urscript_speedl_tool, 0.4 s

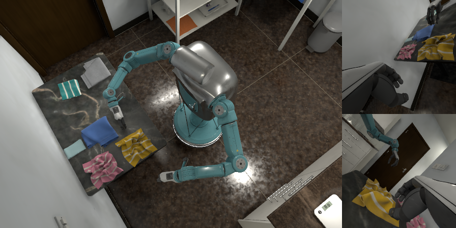R -351 1557 544, 18 86 -47, 30 -50 -81, 30, tips 15 24 124, 21 69 126, 4 69 126. L -71 1508 200, -8 100 -1, 99 8 10, 26, tips 15 -26 124, 21 -68 125, 4 -68 125. Base. Camera 2409, -3 93 37, 100 3 0

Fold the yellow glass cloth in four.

speedl(in_tool([-0.013, 0.013, 0.012, 0.11, -0.06, 0.24]), a=5) # right
rq_move(116) # right
set_thumb([0.000, -0.032, 0.000]) # right
set_index([0.000, 0.031, 0.000]) # right
set_middle([0.000, 0.034, 0.000]) # right
speedl(in_tool([0.037, -0.039, 0.019, -0.03, 0.00, -0.06]), a=5) # left
rq_move(126) # left
set_thumb([0.000, 0.028, 0.000]) # left
set_index([0.000, -0.029, 0.000]) # left
set_middle([0.000, -0.028, 0.002]) # left
set_base([0.000, 0.001, 0.000])
